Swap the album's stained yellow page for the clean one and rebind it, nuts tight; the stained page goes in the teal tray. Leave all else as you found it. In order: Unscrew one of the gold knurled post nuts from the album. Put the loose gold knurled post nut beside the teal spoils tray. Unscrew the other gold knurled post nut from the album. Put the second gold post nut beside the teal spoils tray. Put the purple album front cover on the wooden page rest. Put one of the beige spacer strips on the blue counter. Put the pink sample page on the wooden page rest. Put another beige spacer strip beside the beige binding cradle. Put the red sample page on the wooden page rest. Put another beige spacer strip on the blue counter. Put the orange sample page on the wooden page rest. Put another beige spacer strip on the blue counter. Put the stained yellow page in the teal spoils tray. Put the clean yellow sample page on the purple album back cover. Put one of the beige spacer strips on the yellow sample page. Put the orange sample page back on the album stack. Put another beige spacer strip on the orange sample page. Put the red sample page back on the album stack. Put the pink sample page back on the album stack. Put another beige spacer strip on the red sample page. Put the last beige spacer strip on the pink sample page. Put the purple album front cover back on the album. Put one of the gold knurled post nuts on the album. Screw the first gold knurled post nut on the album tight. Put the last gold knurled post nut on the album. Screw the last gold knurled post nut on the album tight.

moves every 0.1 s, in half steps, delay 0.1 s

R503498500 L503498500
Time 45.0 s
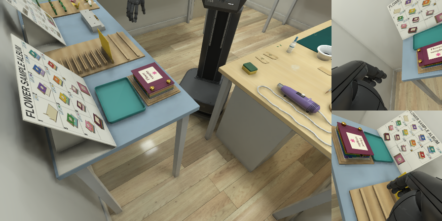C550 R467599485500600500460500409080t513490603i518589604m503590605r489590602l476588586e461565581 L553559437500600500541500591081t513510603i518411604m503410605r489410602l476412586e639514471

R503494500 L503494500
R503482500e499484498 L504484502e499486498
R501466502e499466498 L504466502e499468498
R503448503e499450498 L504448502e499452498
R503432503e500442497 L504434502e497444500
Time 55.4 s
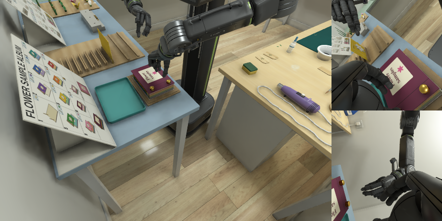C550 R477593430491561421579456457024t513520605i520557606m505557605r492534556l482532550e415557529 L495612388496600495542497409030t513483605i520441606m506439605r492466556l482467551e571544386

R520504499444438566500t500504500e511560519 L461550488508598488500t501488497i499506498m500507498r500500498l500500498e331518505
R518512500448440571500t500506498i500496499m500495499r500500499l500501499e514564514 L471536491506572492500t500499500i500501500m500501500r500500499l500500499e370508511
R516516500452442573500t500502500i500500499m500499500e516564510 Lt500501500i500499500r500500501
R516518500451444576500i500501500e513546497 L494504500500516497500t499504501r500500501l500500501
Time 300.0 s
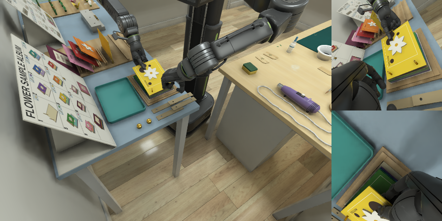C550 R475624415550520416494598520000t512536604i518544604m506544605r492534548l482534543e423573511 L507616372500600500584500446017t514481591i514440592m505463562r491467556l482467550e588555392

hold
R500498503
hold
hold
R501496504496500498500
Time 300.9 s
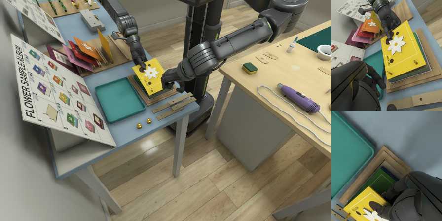C550 R475624415550516415496599516000t512536604i518544604m506544605r492534548l482534543e423574513 L507616372500600500584500446017t514481591i514440592m505463562r491467556l482467550e588555392

hold
hold
R503498503495500497500
R503496503490500495500
hold
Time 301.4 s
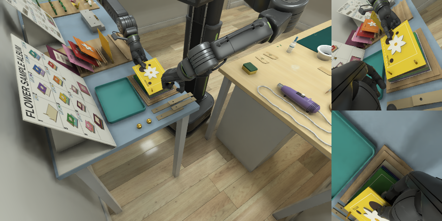C550 R475624415550514415497599514000t512536604i518544604m506544605r492535547l482535543e423575513 L507616372500600500584500446017t514481591i514440592m505463562r491467556l482467550e588555392

hold
R500498503497500497500
hold
R500498503t504533479m498480487r499501500l500501500
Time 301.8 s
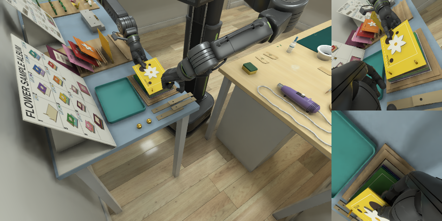C550 R475623415551511415498599512000t512536604i518544604m506544605r492535547l482535543e423576514 L507616372500600500584500446017t514481591i514440592m505463562r491467556l482467550e588555392

hold
hold
hold
hold
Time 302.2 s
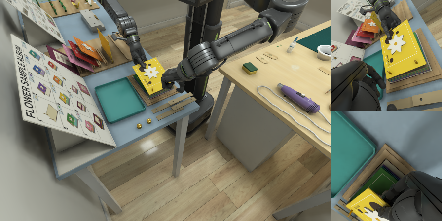C550 R475623415551511415499599511000t512535604i518544604m505544605r491536547l481535543e423575514 L507616372500600500584500446017t514481591i514440592m505463562r491467556l482467550e588555392

hold
R503496503495500497500
R501496502490500495500
hold
R500496503
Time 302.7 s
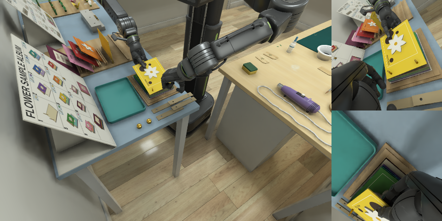C550 R475623415551508414500600509000t512535604i518543604m505544605r491536547l481535543e423576515 L507616372500600500584500446017t514481591i514440592m505463562r491467556l482467550e588555392

hold
Rt505534479i499486493m499481488
hold
hold
R501506504512500508500
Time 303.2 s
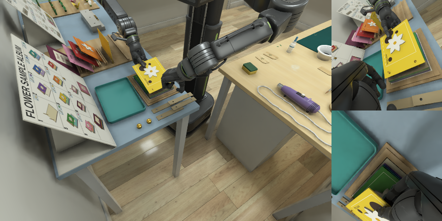C550 R475623415551506414501600508000t511535604i517543604m505543605r491536547l481535543e423577515 L507616372500600500584500446017t514481591i514440592m505463562r491467556l482467550e588555392

R501514504526500515500t503527485i500488494m499486491
R501518504532500520500t501510497i500496499m500495498
R501516504530500519500t500499500i500500499m500501500
R500510503523500515500t500499500i499501500m500502500
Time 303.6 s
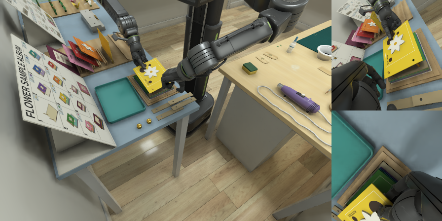C550 R475626415550523416492597522000t512534604i517545605m505544605r491536547l481535543e423574511 L507616372500600500584500446017t514481591i514440592m505463562r491467556l482467550e588555392

R500504503516500510500t500498500i499501500m500502500
Rt500498500i500502500m500502500
R501496502t500494500i500506500m500507500r500499501l500499501
Rt500492500i502509501m500509500r500500503l501498502
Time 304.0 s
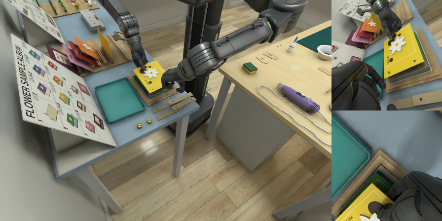C550 R475627415549530418488595528002t512532604i516547604m505547605r491536547l481535543e424572508 L507616372500600500584500446017t514481591i514440592m505463562r491467556l482467550e588555392

R501494502t501493500i502507501m500507500r500498505l501497503
Rt501496500i502502500m500503500r500499503l501499504
Ri502500500r501498503
Rr501499503l500500502
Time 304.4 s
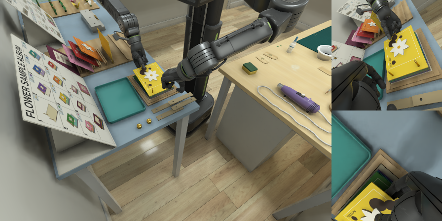C550 R475626415549531418488595528017t512524604i518554605m505555605r491534552l482533546e424572508 L507616372500600500584500446017t514481591i514440592m505463562r491467556l482467550e588555392

hold
Rr500500502l500500501
Rl500500501
Rl500500501
Rl500500502
hold
R500500503t500505500i500495500m500495500
R500502503
R500504503t500505500i500495500m500494500
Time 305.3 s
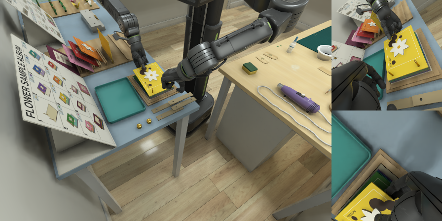C550 R475626415549531418488595528016t513525604i520553605m505554606r492533555l482533550e424572508 L507616372500600500584500446017t514481591i514440592m505463562r491467556l482467550e588555392

R500504503t500504500i500495500m500494500
R500504503t500504500i500495500m500494500
R500504503t500504500i500494500m500494500
R501504504t500505500i500495500
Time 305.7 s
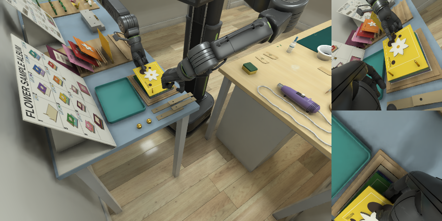C550 R475627415549531418488595528003t513531605i520546606m505546606r492533555l482533550e424572508 L507616372500600500584500446017t514481591i514440592m505463562r491467556l482467550e588555392

R501504504t500501500i500498499m500498499
Rt501514494i498493496m499493495r500501499l500500499
Rt504527485i496488493m499486491r500500498l501500498
R500492500497500500500t506536477i496485491m499483489r500500497
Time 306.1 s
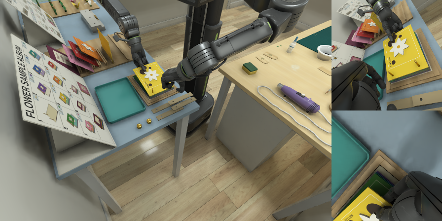C550 R475628415549531418488595528000t512532605i519541605m505543605r492534554l482533550e424572508 L507616372500600500584500446017t514481591i514440592m505463562r491467556l482467550e588555392

R500482500495500497500t506534478i497484490l501500498e495492504
R500480503t506533479i499482490m499483489r500500498l500500498e495490504
R500484503495500497500t505532480r500500498l500500498e495492504
Ri495483491r500500498l500500498
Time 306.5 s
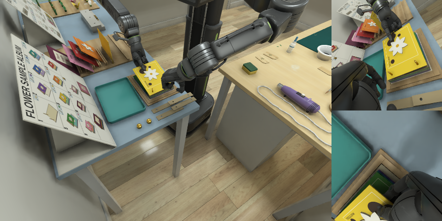C550 R475626415549529418489596527000t513535603i520543605m505543605r492534552l483533547e424572508 L507616372500600500584500446017t514481591i514440592m505463562r491467556l482467550e588555392

hold
Rr500500498l500501498
hold
hold
R503490503r499501499l500501499
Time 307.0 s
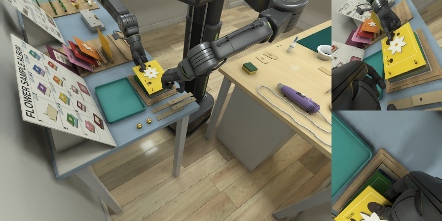C550 R475625415549527417489596525000t513535604i520542605m505543605r492533549l482534544e423571509 L507616372500600500584500446017t514481591i514440592m505463562r491467556l482467550e588555392

R503482503
R500476503499502498500
R500474503496502498500
R500480503r500501499l500500499
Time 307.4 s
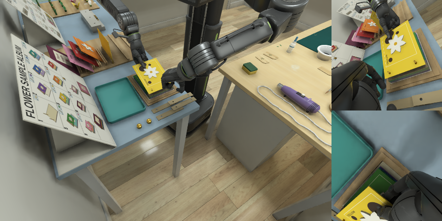C550 R476623415549527417490596525000t513535604i520542605m505543605r491534548l482535544e423570509 L507616372500600500584500446017t514481591i514440592m505463562r491467556l482467550e588555392

hold
hold
R498496504500500500500
hold
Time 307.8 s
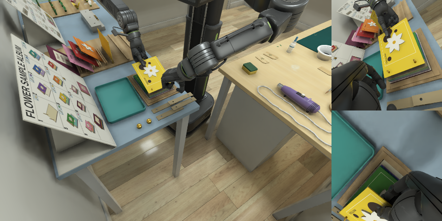C550 R476621415549526417490597524000t513535604i520542605m505543605r491535547l482535543e422570509 L507616372500600500584500446017t514481591i514440592m505463562r491467556l482467550e588555392

hold
hold
R503498503495500497500
R503496503492500494500
hold
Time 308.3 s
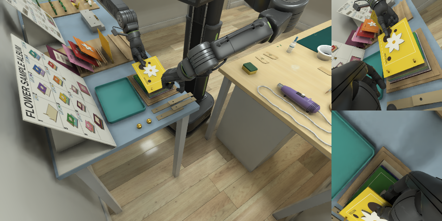C550 R476621415549526417490597524000t513535604i520542605m505543605r491535547l482535543e422570509 L507616372500600500584500446017t514481591i514440592m505463562r491467556l482467550e588555392

R501496504495500497500
hold
hold
hold
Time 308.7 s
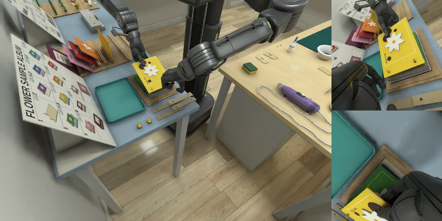C550 R476620415550522416492597521000t513534604i520542605m505543605r491535547l482535543e422571510 L507616372500600500584500446017t514481591i514440592m505463562r491467556l482467550e588555392

R503498503495500497500
R504496502490500495500
hold
Rt504533479i495484492r500501500
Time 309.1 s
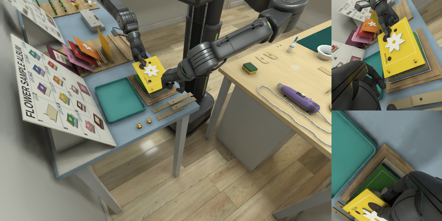C550 R476620415550519416494598518000t513534604i520542605m505543605r491535547l482535543e422571511 L507616372500600500584500446017t514481591i514440592m505463562r491467556l482467550e588555392

hold
hold
R500496503495500497500
R501496502492500494500
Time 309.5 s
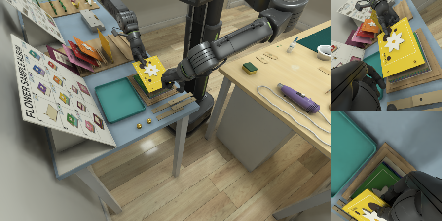C550 R476620415550518415494598517000t513534604i520542605m505543605r492536547l482535543e422572512 L507616372500600500584500446017t514481591i514440592m505463562r491467556l482467550e588555392

hold
hold
hold
hold
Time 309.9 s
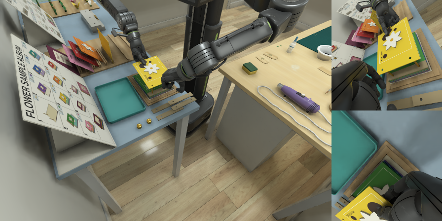C550 R476619415551514415497599514000t513534604i520542605m505542605r492536547l482535543e422573513 L507616372500600500584500446017t514481591i514440592m505463562r491467556l482467550e588555392

R481492490497498500500
R461488476496496501500
R438486458496494501500
R426488444497492503500
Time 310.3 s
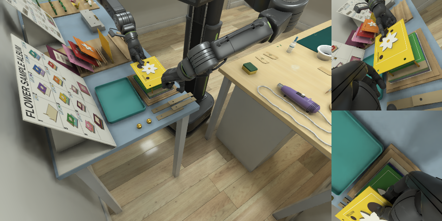C550 R473619412552513415497599513000t513534604i520542605m505542605r492536547l482535543e422572512 L508616372500600500584500446017t514481591i514440592m505463562r491467556l482467550e588555392

R419494435503494503500
R416500429510496505500
R416508427518500509500
R416512427526506512500
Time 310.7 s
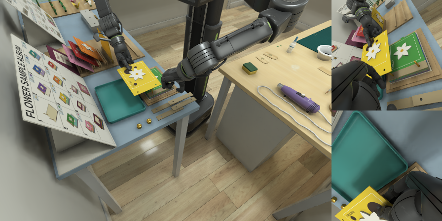C550 R458619400554517418494598516000t513534604i520542605m505542605r492536547l482535543e425570504 L507616372500600500584500446017t514481591i514440592m505463562r491467556l482467550e588555392

R418518431528512518500
R423520437528518521500
R444516459520516517500
R469508479
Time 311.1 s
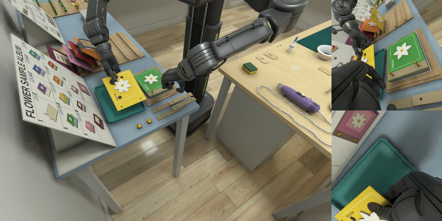C550 R446622389547534418487594531000t513534604i520542605m505542605r492536547l482535543e433567491 L507616371500600500584500446017t514481591i514440592m505463562r491467556l482467550e588555392

R488502495505506506500
hold
hold
Rm498484490
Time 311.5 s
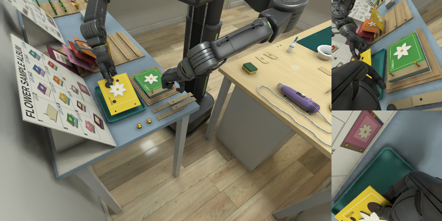C550 R444623388544536418485593534000t513534604i520542605m505542605r492536547l482535543e434566489 L507616372500600500584500446017t514481591i514440592m505463562r491467556l482467550e588555392

R500506503501500502500
R500516503503500503500
R501526504504500505500
R501530504
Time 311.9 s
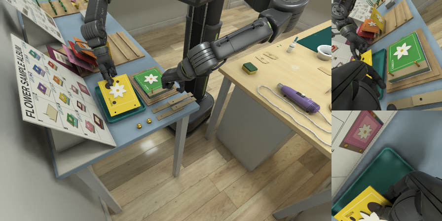C550 R444625388544538419484592535000t513535604i520542605m505543605r492536547l482535543e436567488 L507616372500600500584500446017t514481591i514440592m505463562r491467556l482467550e588555392

R501526504503500503500t501518492i498492497m499491496
R501514502t500499500i500499500m500499500
R501502502i500501500m500501500
R501494502t500499499i500502499m500501499
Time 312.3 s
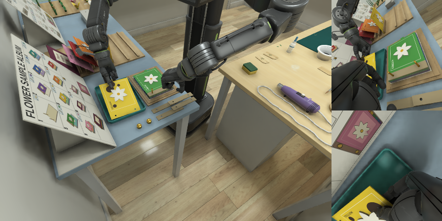C550 R444629388543540419483592536000t513532604i521543606m506544606r492536547l482535543e437568487 L507616372500600500584500446017t514481591i514440592m505463562r491467556l482467550e588555392

R501490502t500500499i500504500m500502499
R501490502t500499500i500503500m500503500
R499494508505504503500t500492500i500509500m499510500r500500501l500500502
R496498520518512509500t500492501i499508500r500498505l500499503
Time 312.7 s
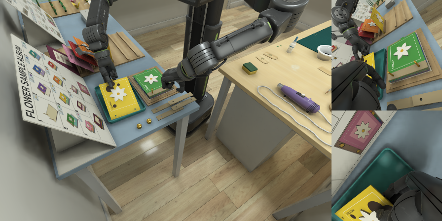C550 R444628388543540419483592536003t513531604i521547605m506547605r492536547l482535543e437568487 L507616372500600500584500446017t514481591i514440592m505463562r491467556l482467550e588555392

R491504529526518515500t500495501r500499504l501498505
R489508533530520517500
R488514532529516515500r500500502l500500503
R489518528527512514500l500500501
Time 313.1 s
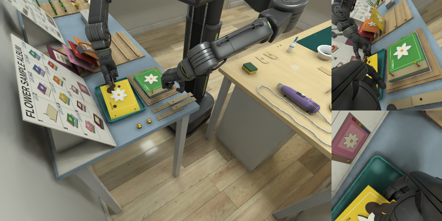C550 R443629391533553422480585549017t513524605i520554605m505555605r492535552l482533548e436564486 L507616372500600500584500446017t514481591i514440592m505463562r491467556l482467550e588555392

R489518528522506510500r500500502l500500502
R489510528r500500502
R485490531504502502500
R483464536497500497500
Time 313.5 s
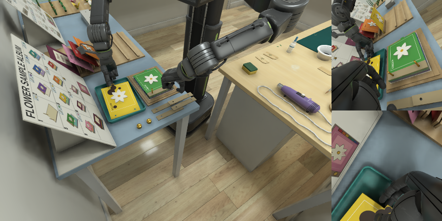C550 R441632395527563427478578559017t513524605i520554605m505555605r492535554l482533550e438563485 L508616372500600500584500446017t514481591i514440592m505463562r491467556l482467550e588555392

R478438545491498492500r500499501e442460555
R471422556485496489500
R462412572480494488500
R452410588477492488500
